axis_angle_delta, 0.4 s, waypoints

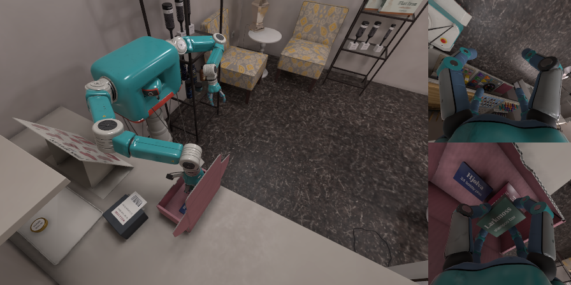R 594 -335 933, -1 0 -100, 1 100 0, 45, tips 0 -28 123, 39 0 123, 0 30 123, -39 0 123. L 320 302 823, 26 0 -97, -1 100 0, 96, tips 0 54 123, 55 0 123, 0 -55 123, -55 0 123. Base. Camera 853 -612 1696, -32 53 -79, 85 53 1

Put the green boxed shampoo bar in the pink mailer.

right position: 0.0 0.0 -5.6; rotation: -0.12 -0.95 0.28 0.3; gripper: 3.0; thumb: 0.0 0.7 -0.2; index: -1.2 0.1 -0.2; middle: 0.2 -1.1 -0.3; ring: 1.0 0.1 -0.1
left position: 0.0 0.0 0.0; gripper: 9.6; thumb: 0.0 -0.1 0.0; index: 0.1 0.0 0.0; middle: 0.0 0.0 0.0; ring: 0.0 0.0 0.0
base: 0.0 0.0 0.0
